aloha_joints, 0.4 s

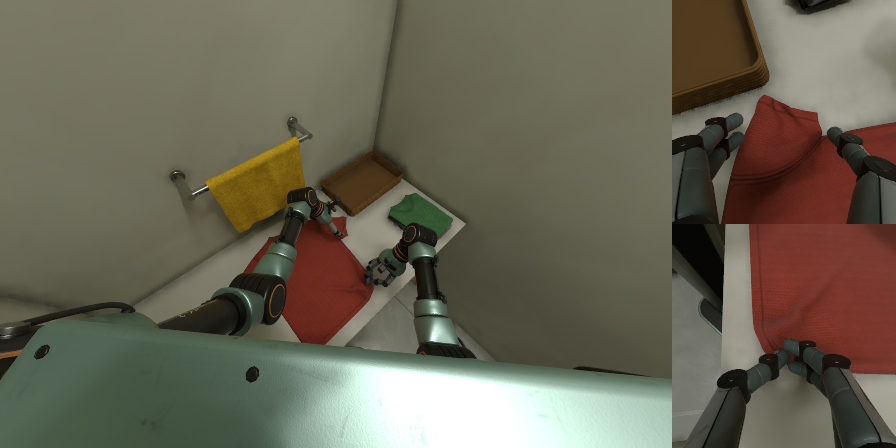R joints 6 -6 84 22 -105 -42, 387 -96 45, -27 44 -85, 71 69 13, 0, tips 0 -3 145, 12 8 149, -12 12 144. L joints 25 -11 60 15 -68 24, 606 48 57, 27 -41 -87, -90 -43 -7, 92, tips 0 57 146, 12 -52 147, -12 -52 147. Torso joints 842. Base. Head 5 57. Camera 124 6 790, 54 5 -84, 9 -100 0
[0.435, -0.186, 1.046, 0.258, -1.182, 0.420, 0.73, 0.000, 0.057, 0.146, 0.012, -0.052, 0.147, -0.012, -0.052, 0.147, 0.103, -0.101, 1.464, 0.379, -1.836, -0.732, 0.00, 0.000, -0.003, 0.145, 0.012, 0.008, 0.149, -0.012, 0.012, 0.144, 0.842, 0.000, 0.000, 0.000, 0.087, 0.995]

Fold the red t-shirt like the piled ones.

[0.470, -0.188, 0.973, 0.274, -1.165, 0.343, 0.52, 0.000, 0.046, 0.146, 0.012, -0.034, 0.147, -0.012, -0.033, 0.147, 0.102, -0.101, 1.464, 0.379, -1.837, -0.732, 0.00, 0.000, 0.011, 0.138, 0.012, -0.011, 0.141, -0.012, 0.010, 0.143, 0.842, 0.000, 0.000, 0.000, 0.088, 0.995]
